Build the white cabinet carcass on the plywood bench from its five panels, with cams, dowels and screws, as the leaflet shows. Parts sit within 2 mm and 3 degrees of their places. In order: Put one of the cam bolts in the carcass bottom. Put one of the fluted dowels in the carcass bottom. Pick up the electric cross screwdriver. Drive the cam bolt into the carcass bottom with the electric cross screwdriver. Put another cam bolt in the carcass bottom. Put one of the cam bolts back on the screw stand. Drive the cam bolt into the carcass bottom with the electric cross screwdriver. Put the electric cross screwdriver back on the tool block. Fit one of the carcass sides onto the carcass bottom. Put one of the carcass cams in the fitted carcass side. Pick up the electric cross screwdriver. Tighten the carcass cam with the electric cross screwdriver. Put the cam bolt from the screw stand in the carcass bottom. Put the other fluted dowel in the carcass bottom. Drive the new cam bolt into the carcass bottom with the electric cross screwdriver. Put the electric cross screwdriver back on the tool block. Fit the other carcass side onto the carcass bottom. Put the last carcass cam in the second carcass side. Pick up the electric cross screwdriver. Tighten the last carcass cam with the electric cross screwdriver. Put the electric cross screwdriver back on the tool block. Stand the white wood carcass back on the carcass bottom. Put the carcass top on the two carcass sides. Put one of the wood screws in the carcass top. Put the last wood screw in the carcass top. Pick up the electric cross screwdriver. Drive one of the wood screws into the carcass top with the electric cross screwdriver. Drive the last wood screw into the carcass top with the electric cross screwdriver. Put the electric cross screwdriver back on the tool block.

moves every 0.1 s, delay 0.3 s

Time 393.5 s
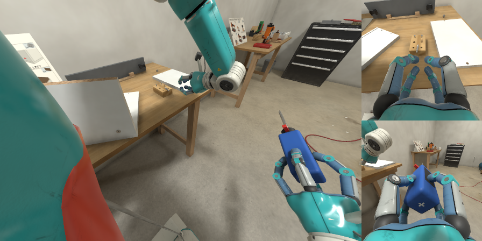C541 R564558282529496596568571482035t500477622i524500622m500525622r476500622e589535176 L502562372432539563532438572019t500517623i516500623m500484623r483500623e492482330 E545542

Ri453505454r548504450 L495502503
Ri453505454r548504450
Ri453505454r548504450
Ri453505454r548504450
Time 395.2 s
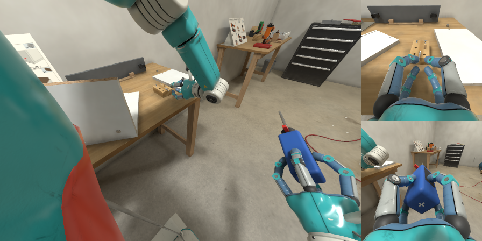C541 R564558282529496596568571482035t500477622i524500622m500525622r476500622e589535176 L494568377430529565533433566019t500517623i516500623m500484623r483500623e489495329 E545542

Ri453505454r548504450 L492504500500505499500e490501506
Ri453505454r548504450
Ri453505454r548504450
Ri453505454r548504450
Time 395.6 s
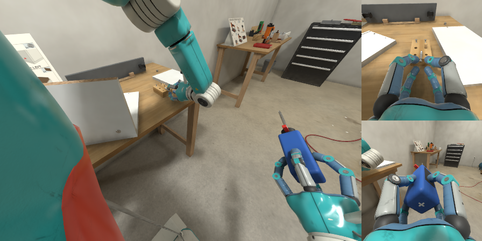C541 R564558282529496596568571482035t500477622i524500622m500525622r476500622e589535176 L490571378436529571538433563019t500517623i516500623m500484623r483500623e485495331 E545542

Ri453505454r548504450
Ri453505454m499450449r548504450 L499499500
Ri453505454m499450449r548504450 L497499502500501500500
Ri453505454m499450449r548504450 L495500504500502501500
Ri453505454m499450449r548504450 L494501505500502501500
Ri453505454m499450449r548504450 L494501505500502500500e492505504
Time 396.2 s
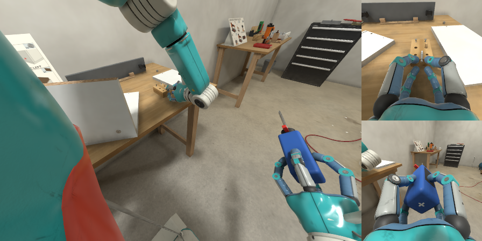C541 R564558282529496596568571482035t500477622i524500622m500525622r476500622e589535176 L489572378437530572539432562019t500517623i516500623m500484623r483500623e484495332 E545542

Ri453505454m499450449r548504450 L495500505e491504504
Ri453505454m499450449r548504450 L495500504e492503503
Ri453505454m499450449r548504450 L497500503
Ri453505454m499450449r548504450 L497500501
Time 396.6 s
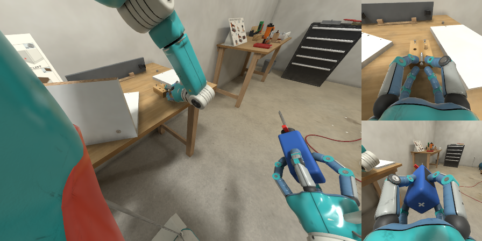C541 R564558282529496596568571482035t500477622i524500622m500525622r476500622e589535176 L487573380439529574542433561019t500517623i516500623m500484623r483500623e481496333 E545542

Ri453505454m499450449r548504450
Ri453505454m499450449r548504450
Ri453505454m499450449r548504450 Lm500499500
Ri453505454m499450449r548504450
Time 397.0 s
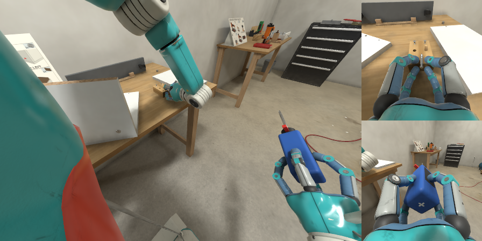C541 R564558282529496596568571482035t500477622i524500622m500525622r476500622e589535176 L486573382439529574542433561019t500517623i516500623m500484623r483500623e479496334 E545542

Ri453505454m499450449r548504450
Ri453505454m499450449r548504450
Ri453505454m499450449r548504450 L499498500
Ri453505454m499450449r548504450
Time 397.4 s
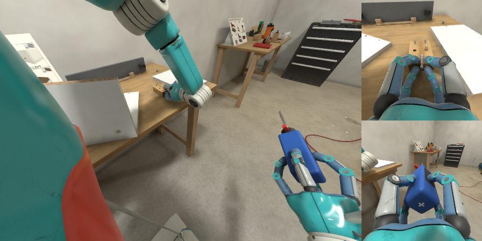C541 R564558282529496596568571482035t500477622i524500622m500525622r476500622e589535176 L486573382439529574542433561020t500517623i516500623m500483623r483500623e479496334 E545542

Ri453505454m499450449r548504450
Ri453505454m499450449r548504450 L500499500
Ri453505454m499450449r548504450
Ri453505454m499450449r548504450
Ri453505454m499450449r548504450 Lt500496500i495500500m500505500r505500500
Ri453505454m499450449r548504450
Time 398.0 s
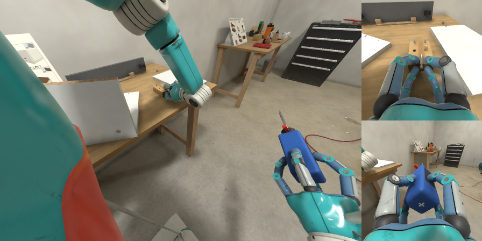C541 R564558282529496596568571482035t500477622i524500622m500525622r476500622e589535176 L486573382439529574542432561020t500517623i516500623m500483623r483500623e479496334 E545542

Ri453505455r548504450 Lt500496500i495500500m500505500r505500500
Ri453505455r548504450 Lt500496500i494500500m500506500r505500500
Ri453505454m499450449r548504450 Lt500496500i495500500m500505500r505500500
Ri453505454m499450449r548504450 Lt500496500i494500500m500506500r505500500
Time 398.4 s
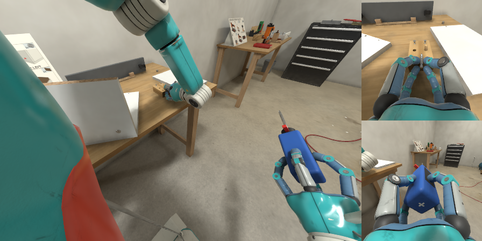C541 R564558282529496596568571482035t500477622i524500622m500525622r476500622e589535176 L486573382439529574542433561014t500514623i513500623m500486623r487500623e479496334 E545542

Ri453505455r548504450 Lt500496500i494500499m500506499r506500499
Ri453505455r548504450 Lt500498500i499500499m500506499r501500499
Ri453505455r548504450 Lt500497498i494500496m500505497r505500497
Ri453505455r548504450 Lt500494496i489500493m500509494r510500494
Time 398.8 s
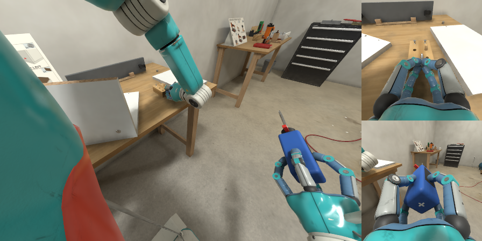C541 R564558282529496596568571482035t500477622i524500622m500525622r476500622e589535176 L486573382439529574542433561005t500510623i509500624m500491624r491500624e479497334 E545542

Ri453505455r548504450 Lt500492495i486500492m500512492r514500492
Ri453505455r548504450 Li487500493m500511493r513500493
Ri453505455r548504450 Li488500494m500510494
Ri453505455r548504450
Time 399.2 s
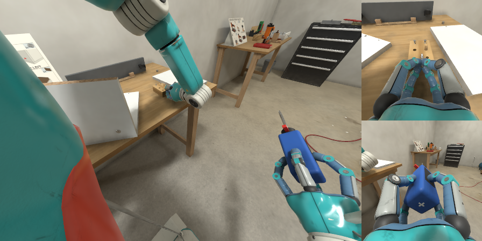C541 R564558282529496596568571482035t500477622i524500622m500525622r476500622e589535176 L486573382439529574542432561002t500509623i507500623m500493623r492500623e479496334 E545542

Ri453505455r548504450
Ri453505455r548504450
Ri453505455r548504450
Ri453505455m499450450r548504450 L499497499
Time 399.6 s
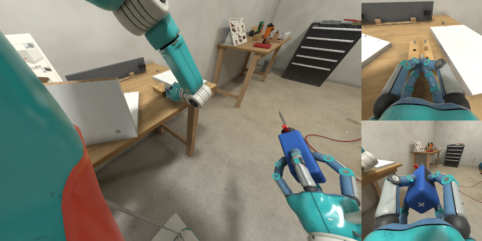C541 R564558282529496596568571482035t500477622i524500622m500525622r476500622e589535176 L486573382439529574542432561002t500509623i507500623m500493623r492500623e479496334 E545542

Ri453505455m499450450r548504450 L500495499
Ri453505455m499450449r548504450 L500492499
Ri453505455m499450449r548504450 L500490498
Ri453505455m499450449r548504450 L500487498
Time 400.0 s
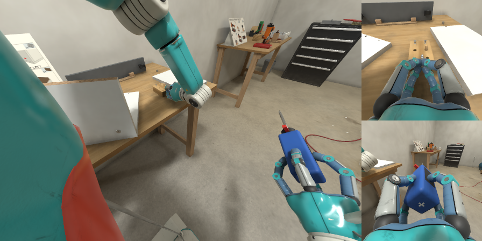C541 R564558282529496596568571482035t500477622i524500622m500525622r476500622e589535176 L486573382439529574542433561002t500509623i507500623m500493623r492500623e479496334 E545542

Ri453505455m499450450r548504450 L500483499
Ri453505455m499450450r548504450 L500482499
Ri453505455m499450449r548504450 L500484498
Ri453505455m499450449r548504450 L500489499i488501493r512501493
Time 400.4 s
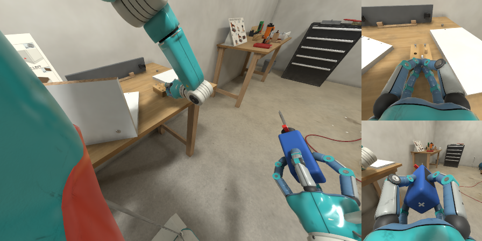C541 R564558282529496596568571482035t500477622i524500622m500525622r476500622e589535176 L486568381440529574542432561002t500509623i507500623m500494623r492500623e479493336 E545542

Ri453505455r548504450 Li488501493r512501493
Ri453505455m499450450r548504450 L499498499t500492495i488501493r512501493
Ri453505455m499450450r548504450 Li488502493r512502493
Ri453505455m499450449r548504450 Li488502494m500509495r512502494
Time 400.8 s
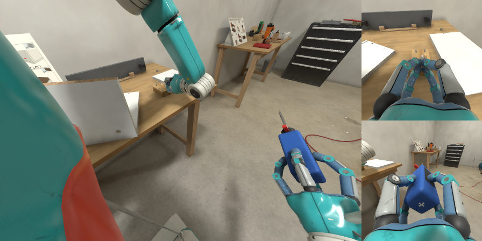C541 R564558282529496596568571482035t500477622i524500622m500525622r476500622e589535176 L487563381440529574542432561002t500509623i507500623m500494623r492500623e478487338 E545542

Ri453505455m499450449r548504450 L498494500500500499500i488502494r512502494
Ri453505455r548504450 L496488500500499496500t500492496i488502493r512502493
Ri453505455m499450450r548504450 L489482500500498489500i488502493r512502493
Ri453505455m499450450r548504450 L480479500499496481500i488502493r512502493
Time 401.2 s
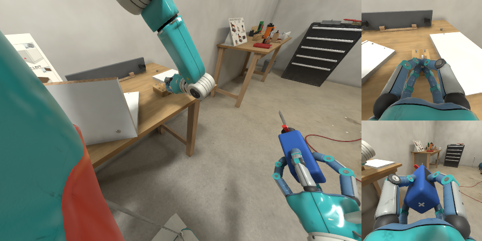C541 R564558282529496596568571482035t500477622i524500622m500525622r476500622e589535176 L486563381440529574542432561001t500509622i507500623m500493623r492500623e478487338 E545542

Ri453505455m499450450r548504450 L472480500498494473500i488502493r512502493
Ri453505455m499450449r548504450 L468484499497491468500i488502493r512502493
Ri453505455m499450449r548504450 L468488500496489467500i488502493r512502493
Ri453505455m499450450r548504450 L468491501494487468500i488502493r512502493
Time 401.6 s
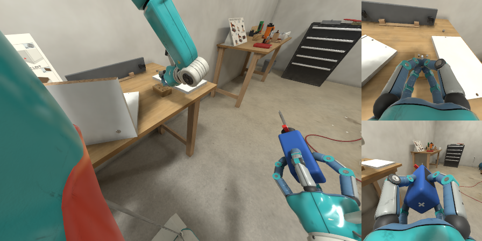C541 R564558282529496596568571482035t500477622i524500622m500525622r476500622e589535176 L481556381444542572524426563002t500509623i507500623m500493623r492500623e469477343 E545542

Ri453505455m499450450r548504450 L468494502493485469500i488502493r512502493e436476495
Ri453505455m499450450r548504450 L468496502493484469500i488502493r512502493e438480489
Ri453505455m499450449r548504450 L468497502491482470500i488502493r512502493e441484484
Ri453505455m499450449r548504450 L468498502489481472500i488502493r512502493e447487481
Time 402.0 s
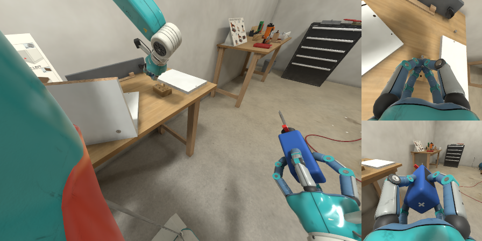C541 R564558282529496596568571482035t500477622i524500622m500525622r476500622e589535176 L467552382461570559476430567002t500509623i507500623m500493623r492500623e441463347 E545542

Ri453505455m499450450r548504450 L468498503488480474500i488502493r512502493e455488480
Ri453505455m499450450r548504450 L468497504487479475500t500491495i488502493r512502493
Ri453505455m499450450r548504450 L468498503485479477500i488502493r512502493
Ri453505455m499450449r548504450 L469499503484478478500i488502493m500508495r512502493
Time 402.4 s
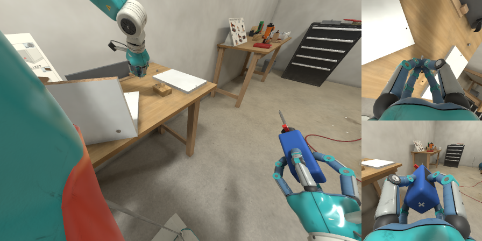C541 R564558282529496596568571482035t500477622i524500622m500525622r476500622e589535176 L454552382483590540433460562002t500509623i507500623m500493623r492500623e416456340 E545542

Ri453505455m499450449r548504450 L473504503485481482500i488502493r512502493
Ri453505455m499450450r548504450 L480512503488485487500i488502493r512502493
Ri453505455m499450450r548504450 L488517502493491492500i488502493r512502493
Ri453505455m499450450r548504450 L495518500497496496500i488502493r512502493
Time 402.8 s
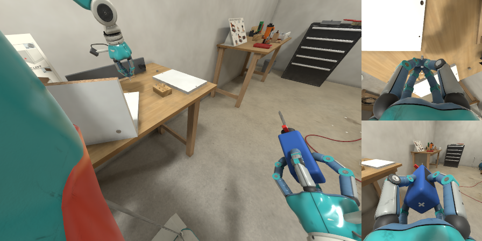C541 R564558282529496596568571482035t500477622i524500622m500525622r476500622e589535176 L441553383506598517408499540002t500508623i507500623m500493623r492500623e403453333 E545542

Ri453505455m499450449r548504450 L499511499i488502493m500508496r512502493
Ri453505455m499450449r548504450 L499504499i488502493r512502493
Ri453505455m499450450r548504450 Li488502493r512502493
Ri453505455m499450450r548504450 L500499499i488502493r512502493
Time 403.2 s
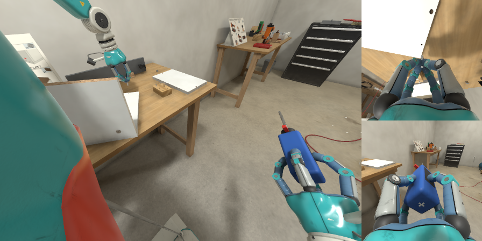C541 R564558282529496596568571482035t500477622i524500622m500525622r476500622e589535176 L437560384515598508405512529002t500508623i507500623m500493623r492500623e403456333 E545542

Ri453505455m499450450r548504450 Li488502493r512502493
Ri453505455m499450449r548504450 L499501498i488503493r512502493
Ri453505455m499450449r548504450 L498504497i488503493r512503493
Ri453505455m499450450r548504450 L498507496499500500500i488503493r512503493
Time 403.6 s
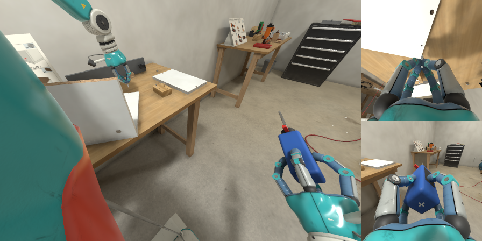C541 R564558282529496596568571482035t500477622i524500622m500525622r476500622e589535176 L437561384515599508405512529002t500508623i507500623m500493623r492500623e404457334 E545542

Ri453505455m499450450r548504450 L497508495i488503493r512503493
Ri453505455m499450450r548504450 L497507496499500500500i488503493r512503493
Ri453505455m499450450r548504450 L497507496i488503493r512503493
Ri453505455m499450450r548504450 L499504498i488503493r512503493
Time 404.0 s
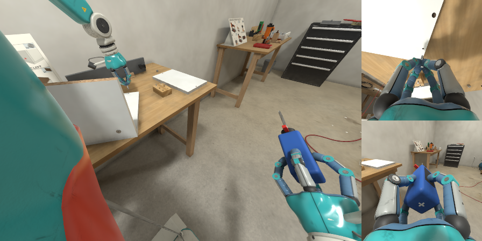C541 R564558282529496596568571482035t500477622i524500622m500525622r476500622e589535176 L437563383515599507405512529002t500508623i507500623m500493623r492500623e404458334 E545542

Ri453505455m499450450r548504450 Li488503493r512503493
Ri453505455m499450450r548504450 Li488503493r512503493
Ri453505455m499450450r548504450 Li488503493r512503493
Ri453505455m499450450r548504450 Li488503493r512503493
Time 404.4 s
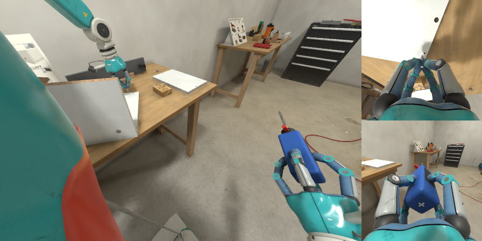C541 R564558282529496596568571482035t500477622i524500622m500525622r476500622e589535176 L436566381515599507405512529002t500508623i507500623m500493623r492500623e404459335 E545542

Ri453505455m499450450r548504450 L499500499i488503493r512503493
Ri453505455m499450450r548504450 L499503499i488503493r512503493
Ri453505455m499450450r548504450 L499505499i488503493r512503493
Ri453505455m499450450r548504450 L499504499i487503493r512503493
Ri453505455m499450450r548504450 L499503500i487503493r512503493
Ri453505455m499450450r548504450 L499503500i487503492r512503493
Ri453505455m499450450r548504450 L499502500i487503492r512503493
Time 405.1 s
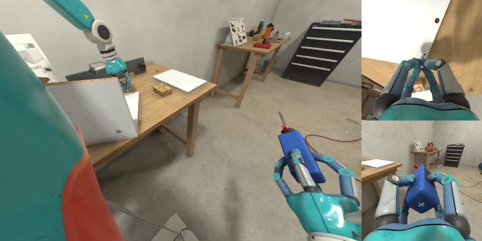C541 R564558282529496596568571482035t500477622i524500622m500525622r476500622e589535176 L436568381515599507405512529002t500508623i507500623m500493623r492500623e405460335 E545542

Ri453505455m499450450r548504450 Li488503492r512503493
Ri453505455m499450450r548504450 Li488503493r512503493
Ri453505455m499450450r548504450 Li488503493r512503493
Ri453505455m499450450r548504450 Lt500492495i488503493r512503493
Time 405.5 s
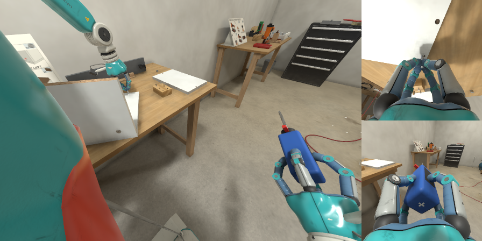C541 R564558282529496596568571482035t500477622i524500622m500525622r476500622e589535176 L436569382515599507405512529002t500508622i507500623m500493623r492500623e405461336 E545542

Ri453505455m499450450r548504450 L500499499i488503493r512503493
Ri453505455m499450450r548504450 L499496499i488503493r512503493
Ri453505455m499450450r548504450 L499495501i488503493r512503493
Ri453505455m499450450r548504450 L499496503i488503493r512503493
Ri453505455m499450450r548504450 L499499503i488503493r512503493
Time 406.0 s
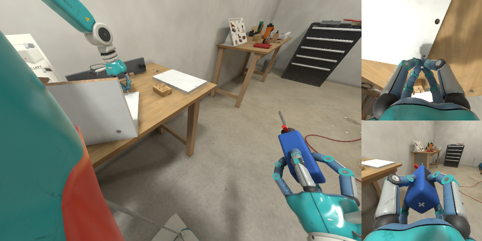C541 R564558282529496596568571482035t500477622i524500622m500525622r476500622e589535176 L436569381515599507405512529001t500508622i507500623m500493623r492500623e405461336 E545542

Ri453505455m499450450r548504450 L499502501i488503493r512503493
Ri453505455m499450450r548504450 L499503500i488503493r512503493
Ri453505455m499450450r548504450 L499503499i488503493r512503493
Ri453505455m499450450r548504450 L499502499i488503493r512503493
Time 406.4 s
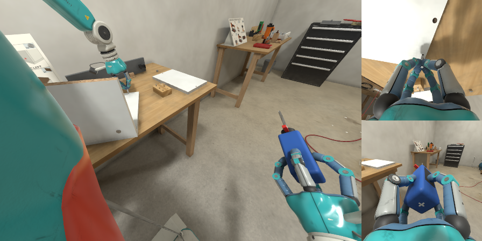C541 R564558282529496596568571482035t500477622i524500622m500525622r476500622e589535176 L436568382515599507405512529002t500508622i507500623m500493623r492500623e405461336 E545542

Ri453505455m499450450r548504450 Li488503493r512503493
Ri453505455m499450450r548504450 Li488503493r512503493
Ri453505455m499450450r548504450 Li488503493r512503493
Ri453505455m499450450r548504450 L500500499500501501500i488503493r512503493
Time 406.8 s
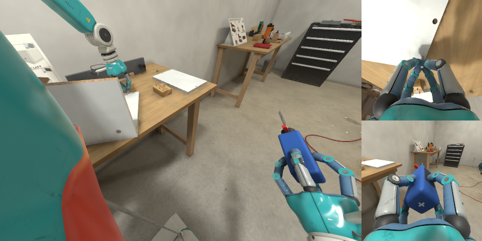C541 R564558282529496596568571482035t500477622i524500622m500525622r476500622e589535176 L435570382515599507405513529001t500508622i507500623m500493623r492500623e406462336 E545542

Ri453505455m499450450r548504450 L500500500500514501500i488503493r512503493
Ri453505455m499450450r548504450 L499500500500532501500i488503493r512503493
Ri453505455m499450450r548504450 L499501499501540502500i488503493r512503493
Ri453505455m499450450r548504450 L500501499502540504500i488503493r512503493
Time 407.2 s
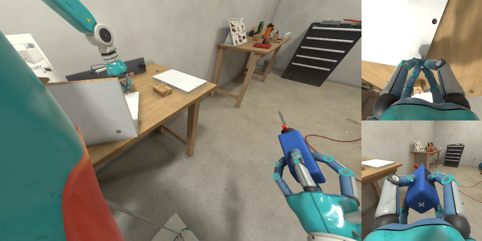C541 R564558282529496596568571482035t500477622i524500622m500525622r476500622e589535176 L436570382515599506406512532001t500508622i507500623m500493623r493500623e406462336 E545542

Ri453505455m499450450r548504450 L500500499502538501500i488503493r512503493
Ri453505455m499450450r548504450 L498500499499538496500i488503493r512503493
Ri453505455m499450450r548504450 L497501501495538496500i489503493m499507496r512503493
Ri453505455m499450450r548504450 L500500502493539501500i489503494r512503493
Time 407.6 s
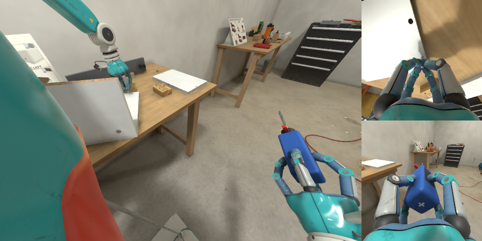C541 R564558282529496596568571482035t500477622i524500622m500525622r476500622e589535176 L436570383513599501437508578001t500508622i507500623m500493623r492500623e406464336 E545542

Ri453505455m499450450r548504450 L503500501496539506500i490503495r513503493
Ri453505455m499450450r548504450 L504500499502538507500i490503495m499508496r514503493
Ri453505455m499450450r548504450 L502499498503537503500i490503495m499508496r514503493
Ri453505455m499450450r548504450 L500499498501537498500i490503495m499509496r513503493
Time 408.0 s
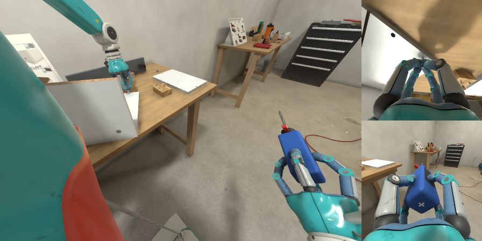C541 R564558282529496596568571482035t500477622i524500622m500525622r476500622e589535176 L435570383512598486489515598001t500507622i506500622m500493623r491500623e408469338 E545542

Ri453505455m499450450r548504450 L499500499499537497500i489503494m499509495r513503492
Ri453505455m499450450r548504450 L499500499499537499500i489503494m499509495r513503493
Ri453505455m499450450r548504450 L500500499499536500500i489503494m499510495r513503493
Ri453505455m499450450r548504450 L500500499499534501500i489503494m499510495r513502493
